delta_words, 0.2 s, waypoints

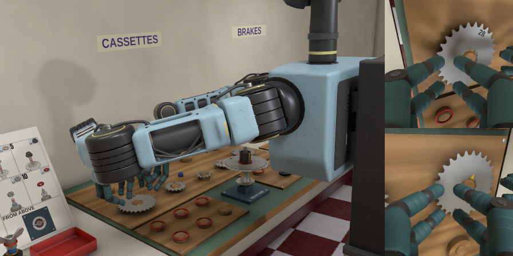R -146 473 1095, -25 92 -29, -62 -38 -68, 9, tips 18 -13 131, 19 13 131, -19 13 131, -19 -13 131. L -219 472 1017, 26 92 29, 62 -39 68, 9, tips 19 13 131, 19 -13 131, -19 -13 131, -19 13 131. Base. Camera 530, -1 27 96, 100 4 0

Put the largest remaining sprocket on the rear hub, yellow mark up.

R left 1 down 6 tipleft 1 open 1t500500500i500500500m500500500r500500500 L down 6 open 1t500500500i500500500m500500500r500500500 B500500500
